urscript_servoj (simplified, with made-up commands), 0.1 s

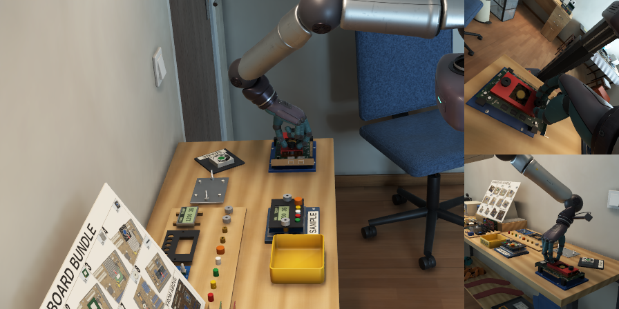R joints -8 81 -43 65 31 81 145, 503 -163 885, 1 -1 -100, -100 -7 -1, 23, tips 15 28 124, 24 65 125, 6 66 125, -10 41 66, -22 39 60. Torso joints 835. Base. Camera 335 1633 1756, 16 -88 -44, -99 -14 -8
servoj([-0.1394, 1.4217, -0.7447, 1.1374, 0.5383, 1.4190, 2.5228])
rq_move(195)
set_thumb([0.015, 0.028, 0.124])
set_index([0.024, 0.065, 0.125])
set_middle([0.006, 0.066, 0.125])
set_ring([-0.010, 0.041, 0.066])
set_little([-0.022, 0.039, 0.060])
set_torso([0.835])
set_base([0.000, 0.000, 0.0000])

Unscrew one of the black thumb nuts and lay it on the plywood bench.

servoj([-0.0495, 1.4359, -0.7289, 1.0635, 0.6451, 1.5303, 2.7245])
rq_move(216)
set_thumb([0.015, 0.031, 0.124])
set_index([0.024, 0.060, 0.125])
set_middle([0.006, 0.062, 0.125])
set_little([-0.021, 0.039, 0.060])
set_base([0.000, 0.000, -0.0001])
